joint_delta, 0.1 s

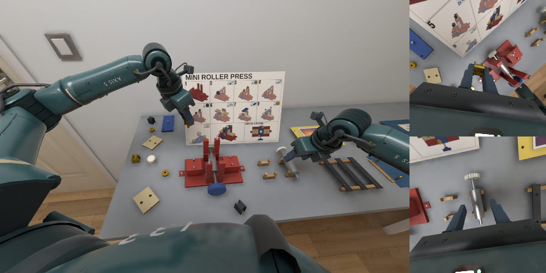R joints 73 45 -79 100 -110 75 29, 522 -173 78, 26 14 -96, 44 -90 -1, 54. L joints 78 56 -67 109 -94 87 21, 477 216 183, 21 -21 -95, -52 -85 7, 20. Torso joints 366. Base. Camera 107 27 497, 68 23 -70, 32 -95 0

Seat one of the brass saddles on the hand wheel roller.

L517412504442559535334480
